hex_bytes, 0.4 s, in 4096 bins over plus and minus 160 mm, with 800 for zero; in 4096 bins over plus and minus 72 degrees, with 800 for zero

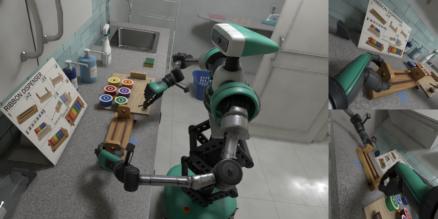R 5 710 1001, -47 85 -23, -56 -49 -66, 3, tips 15 35 124, 16 60 125, 7 45 63, -10 43 56, -22 42 51. L -118 735 703, 4 38 92, 100 1 -5, 54, tips 16 -12 124, 24 -82 125, 7 -82 125, -10 -43 56, -22 -41 51. Base. Camera 1725, 8 59 80, 99 -13 0

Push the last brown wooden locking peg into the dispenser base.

BA2A889777A371F685FFF80F8667D881A7A47D880080080080080080080080080080080080080080080096880081A8067FD7F48077FD7F3801800800800800800800800800800
